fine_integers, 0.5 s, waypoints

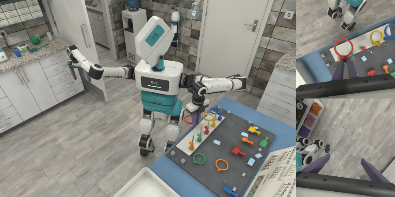R 170 -603 234, 0 0 -100, 0 -100 0, 128. L 345 325 204, 1 3 -100, -77 64 1, 14. Base. Camera 1181 365 1079, -71 -29 -64, -34 94 -5
17040,-60344,23393,-31404,6,-14,12800,34534,32498,20358,-13201,28252,345,1433,0,0,0

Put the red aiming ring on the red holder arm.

17194,-60249,23425,-31416,-2,0,12800,34455,32610,20356,-13199,28258,324,34,2,5,2295
